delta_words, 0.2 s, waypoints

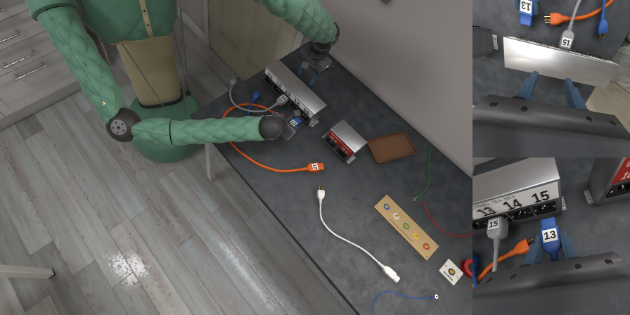R 292 1003 595, 58 67 47, 62 0 -78, 33. L 333 877 740, 0 100 0, -63 0 78, 51. Base. Camera 1053, 6 91 40, 100 -6 0

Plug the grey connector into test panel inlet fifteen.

R left 25 up 4 near 46 ccw 1 close 33 L left 37 down 11 near 11 tipaway 0
